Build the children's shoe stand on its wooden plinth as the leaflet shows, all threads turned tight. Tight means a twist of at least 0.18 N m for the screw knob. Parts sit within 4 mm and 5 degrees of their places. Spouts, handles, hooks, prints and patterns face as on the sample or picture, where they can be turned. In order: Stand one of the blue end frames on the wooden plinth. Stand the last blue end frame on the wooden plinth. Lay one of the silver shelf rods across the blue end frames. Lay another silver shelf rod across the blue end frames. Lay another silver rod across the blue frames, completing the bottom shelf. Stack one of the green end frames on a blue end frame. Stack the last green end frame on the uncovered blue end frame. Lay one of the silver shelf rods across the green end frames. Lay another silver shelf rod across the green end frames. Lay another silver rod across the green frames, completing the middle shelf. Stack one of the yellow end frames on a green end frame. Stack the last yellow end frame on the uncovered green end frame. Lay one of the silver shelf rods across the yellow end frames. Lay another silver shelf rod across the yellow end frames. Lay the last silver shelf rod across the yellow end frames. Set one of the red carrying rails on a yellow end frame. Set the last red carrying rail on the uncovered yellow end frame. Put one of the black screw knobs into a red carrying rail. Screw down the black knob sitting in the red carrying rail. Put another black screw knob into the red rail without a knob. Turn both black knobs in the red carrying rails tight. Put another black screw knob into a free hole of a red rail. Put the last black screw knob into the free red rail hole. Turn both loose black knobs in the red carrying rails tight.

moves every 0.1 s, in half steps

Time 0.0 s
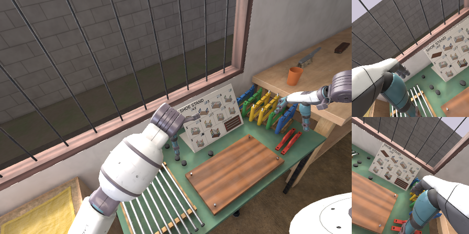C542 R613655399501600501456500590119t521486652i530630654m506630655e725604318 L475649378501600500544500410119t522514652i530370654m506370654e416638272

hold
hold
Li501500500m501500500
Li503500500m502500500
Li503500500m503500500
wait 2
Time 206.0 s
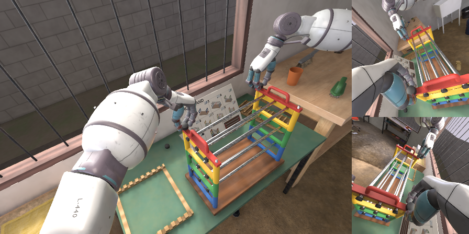C542 R585625430509600502405510472022t522536653i534577654m509580654e706588404 L493626376493600495425492434024t521466653i533422654m508423654e455573254

R499502503502588504500 L502502499498590501500
R499500503501586502500t500509498i500496499m499496499 L502502499498586501500t501491498i500505499m500504499
R499500503501584502500t500504500i500498500m500498500 L501502497498584501500t500496499i500502499m500501499e516504574
R498500501501580502500t500499500i500501500m501500500 L499502498498580501500t501500500i500499500m499500500
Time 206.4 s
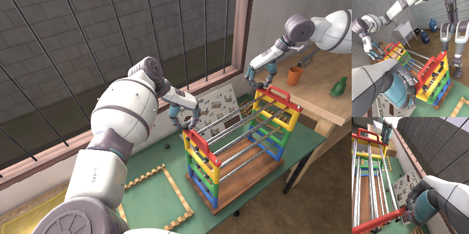C542 R585625430508600497406509533023t522535653i534577654m509580654e714586402 L493626376492600501401492491024t521467653i534422654m509422654e457575268

R498500501501556502500m500501500 L499502498496558502500t501500500m500499500
R500502500500528500500i500501500m500501500 L500502500496528502500t500501500i499499500m500499500
R500500500500506500500t501500500i500502500m500501500 Li500499500m500498500
R499500498502492499500t501498500i500503500m500503500e502492499 L499502498499492503500t499502500i500497500m500497500
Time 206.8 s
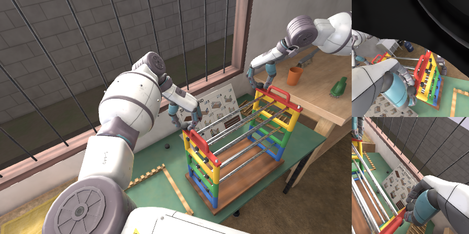C542 R584625430507600495418508556026t521533653i534578654m509582654e714585402 L493626376492600502402492517028t522468653i533420654m509421654e459575274

R499500498500468500500t501497500i500504500m500504500 L500500500499466503500t499504500i500495500m500495500
R500500500500442500500m500502500 L498500501500440500500i500497500m500497500e487492453
R502502499500424500500t500499500i500503500m500501500 L498500501500424500500t500501500i500497500m500497500
R499500498500416500500t499500500i500503500 L498498501500416500500t501498500
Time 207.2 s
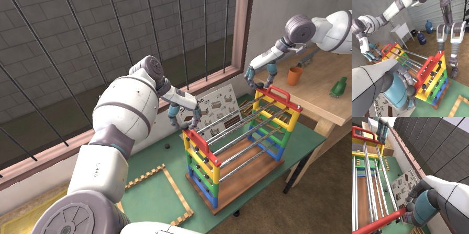C542 R585626430508600499403508524033t522530653i534582654m509585654e714585402 L493626376491600498402490481035t521472653i534416654m509417654e457574266

R499498498498412501500 L498500501502412499500e485488423
R500500500497408499500 L496500502502410499500m500499500
R500500500497408499500 L498498501502408499500
R497498499497412499500e436506523 L498498501504412498500
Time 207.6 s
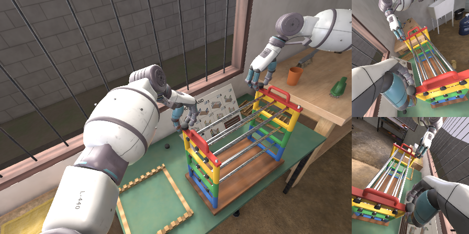C542 R585625430507600504408508461034t521530653i534585654m509585654e705589405 L493626376494599492433490426034t521469653i534415655m509415654e455572253

R499500498499416498500 L497498499504416500500e496478449
R500500500499418498500 L499500498503420501500
R500498500499420498500 L500496500503420501500
R500502500499432498500t500504500i500498500m500497500 L500502500502432499500t500496500i500502500m500502500
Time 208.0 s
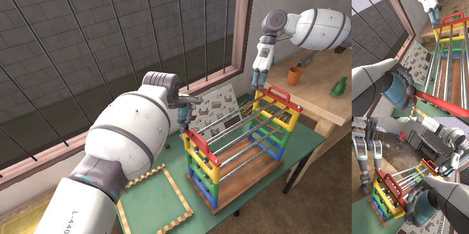C542 R585625430503600508445508417034t521530653i534585654m509585654e692589409 L492625376499600491485491402034t522469653i534415655m509415654e454568246

R500502500499456498500t500506500i500496500m500495500 L498500501503456501500t500494500i500505500m500504500
R500500500499480498500t500501500m500495500 L498498501501480502500
Ri500496500m500495500 L500500500t500501500i500505500m500504500
R499500498501502497500i500496501m499500500 L502500499500502500500i500500499m500504500
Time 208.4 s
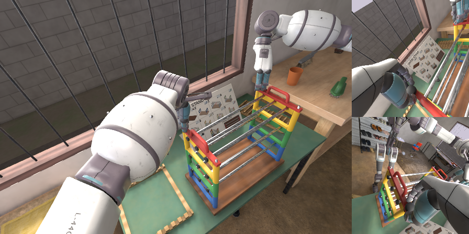C542 R585625430502600508464508407027t522532654i534581654m509580655e687590410 L492625376500600491505491401027t522466654i534419655m509419654e454567246

R500502500501506497500i500496501 L502502499500506500500i500499500m500504501e500496500
R498502501500518500500i500495500e514496498 L500502500500518500500t500497499i500501500m501500500e499496498
R498502501500542500500t500502499i500498499m500499499 L500502500500544500500t500493499i500504500m500501499
R498502501500566500500t500507499i499497499m500497499 L502500499500566500500t500491498i499505499m500502498
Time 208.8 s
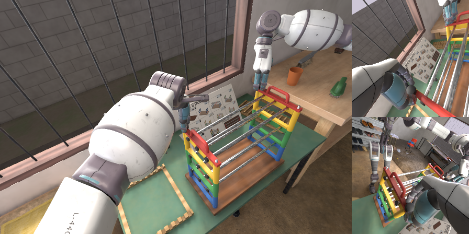C542 R584625430504600508450509414026t522532653i534577655m509581654e690589409 L492625376499600492490491401026t522466653i534419655m509421654e454567246

R501502502500576500500t501510498i499495499m500495499 L503502501500576500500t500494499m500502499
R501500502501580502500t501512497i499494498m500495498e570492481 L503502501499578498500t501494499m500503499e501514526
R499500503501582502500 L502500499499582498500t501493498i500504499
R499500503501586502500t502512498i499494498 L502500499500586500500t501491498i500505499m500504499
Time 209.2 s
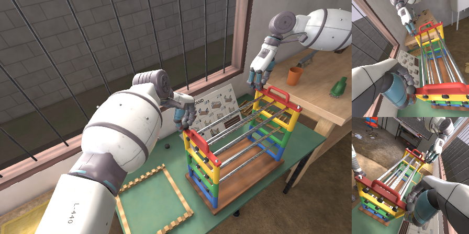C542 R584626430509600504412510454023t521534653i534576655m509579654e702588406 L493626376494600494438492422025t521465653i533420655m509421654e455571251

R501500502502590504500t502511498 L500502500500588500500t501490498i499506499e507514563
R501500502502588504500m500496499e555482481 L502502499498588501500t501489497m500505498
R501500502502586504500t501510497 L501500497498586501500t501490498
R501500502501584502500t501505499i499498499m500498499 L501500497498586501500t501496499i500502499m500502499
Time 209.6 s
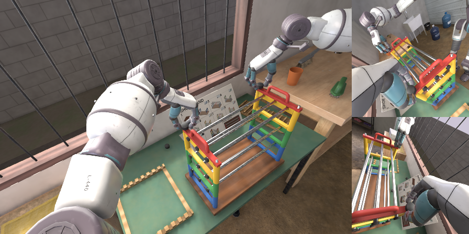C542 R584626430509600499402509516023t521534653i534576655m509579654e713585402 L493626376492600499404492473024t521465653i533420655m509421654e456573263

R500500500501584502500t501500500i500501500m500500499 L499502498498584501500t501500500i501500500m500499500e518502573
R500500500501562502500t500499500m500501500 L500502500497562503500t501500500i500499500
R500498500501534502500i500501500m500501500 L500500500497532503500t500500499i500498500m500498500
R502500499502510499500t500499500i500501500m500501500 L499500498t500501500
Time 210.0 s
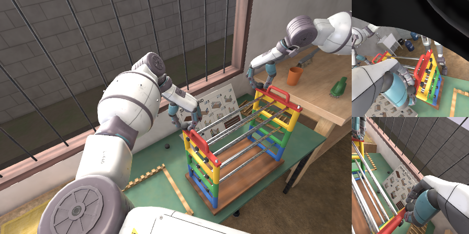C542 R584626430506600495418508556026t521532653i534578655m509580654e714584402 L493626376492600502402491517027t521467653i534419655m509420654e459574274

R499500498502496499500t501499500i500502500m500502500 L499500498498496501500t500501500i500498500m500497500
R497500499500472500500t501496500i500504500m500504500 L499500498500472500500t500503500i500497500m500497500
R499500498500444500500t500497500 L498500501500446500500
R501498497500426500500t500499500i500505500e495502502 L498500501500426500500t500501500i500498500m500498500e485492439
